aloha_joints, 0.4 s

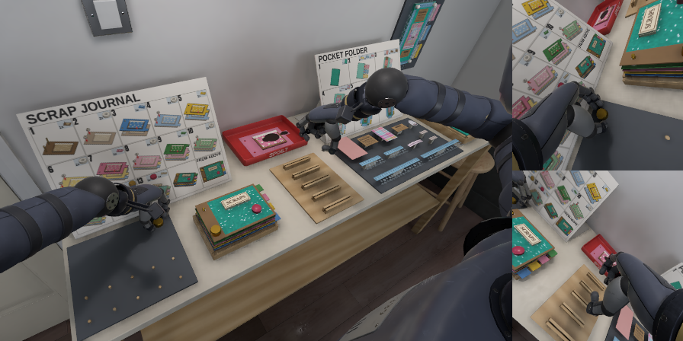R joints 77 63 -66 126 66 -78 46, 488 -215 173, 0 0 -100, 97 26 0, 24, tips 17 20 106, 17 74 108, 7 44 74, -10 40 66, -22 39 60. L joints 101 48 -125 97 96 -26 0, 570 188 21, -2 -1 -100, -71 70 1, 31, tips 15 -23 125, 24 -69 125, 6 -70 125, -10 -41 66, -21 -39 59. Torso joints 603. Base. Camera 106 206 598, 61 -39 -69, -50 -86 6
[1.763, 0.831, -2.180, 1.686, 1.675, -0.455, 0.005, 0.33, 0.015, -0.023, 0.125, 0.024, -0.069, 0.125, 0.006, -0.070, 0.125, -0.010, -0.041, 0.066, -0.021, -0.039, 0.059, 1.346, 1.107, -1.149, 2.198, 1.159, -1.357, 0.805, 0.25, 0.017, 0.020, 0.106, 0.017, 0.074, 0.108, 0.007, 0.044, 0.074, -0.010, 0.040, 0.066, -0.022, 0.039, 0.060, 0.603, 0.000, 0.000, 0.000]

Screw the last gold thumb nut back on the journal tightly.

[1.759, 0.830, -2.178, 1.681, 1.683, -0.458, -0.004, 0.05, 0.016, -0.037, 0.123, 0.023, -0.061, 0.124, 0.006, -0.062, 0.124, -0.010, -0.041, 0.063, -0.021, -0.039, 0.056, 1.346, 1.106, -1.149, 2.197, 1.159, -1.357, 0.805, 0.25, 0.017, 0.020, 0.106, 0.017, 0.074, 0.107, 0.007, 0.044, 0.074, -0.010, 0.040, 0.066, -0.021, 0.039, 0.060, 0.603, 0.000, 0.000, 0.000]
